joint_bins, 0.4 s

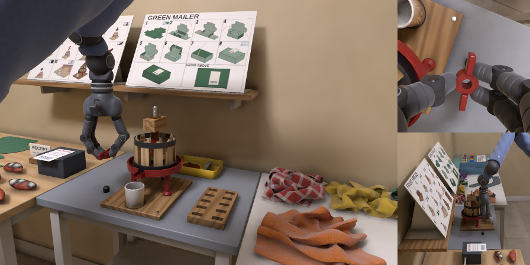R joints 135 11 -115 116 -57 33 71, 597 86 140, 1 -1 -100, -56 83 -1, 15, tips 0 -19 175, 15 18 177, -15 19 177. Torso joints 453. Base. Camera 141 -580 395, 79 56 -24, 59 -81 3

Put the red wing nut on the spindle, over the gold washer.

148 133 116 106 124 156 61 0 128 128 128 128 128 128 128 128 128 128 128 128 128
